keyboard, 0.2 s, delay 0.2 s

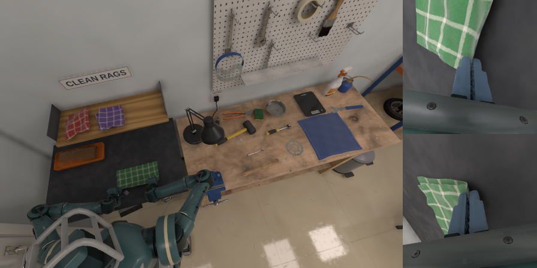R -346 1199 307, -16 80 58, 20 60 -78, 2. L -572 1197 251, -16 80 58, 19 60 -78, 2. Base. Camera 1218, -4 88 47, 100 4 0

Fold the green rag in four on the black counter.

R> a1 r2 w3 z14 L> a1 r2 w2 z14
